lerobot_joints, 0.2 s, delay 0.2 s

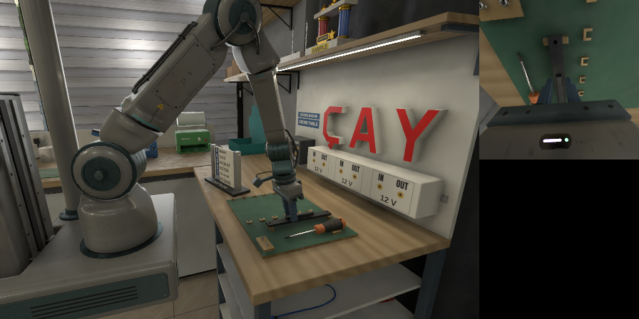R joints 6 37 22 121 -52 19 57, 521 90 924, 20 0 -98, -4 100 0, 25. Torso joints 607. Base. Camera 193 -513 1285, 25 93 -25, 96 -27 -2
{"j1.pos": 6.3, "j2.pos": 37.0, "j3.pos": 22.1, "j4.pos": 121.1, "j5.pos": -52.0, "j6.pos": 19.1, "j7.pos": 56.7, "grip.pos": 23, "t1.pos": 606.6, "forward.pos": 0.0, "left.pos": 0.0, "turn_left.pos": 0.0}

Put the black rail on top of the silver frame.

{"j1.pos": 8.3, "j2.pos": 35.7, "j3.pos": 24.5, "j4.pos": 121.3, "j5.pos": -50.4, "j6.pos": 20.7, "j7.pos": 54.4, "grip.pos": 0, "t1.pos": 606.7, "forward.pos": 0.2, "left.pos": 0.0, "turn_left.pos": 0.0}
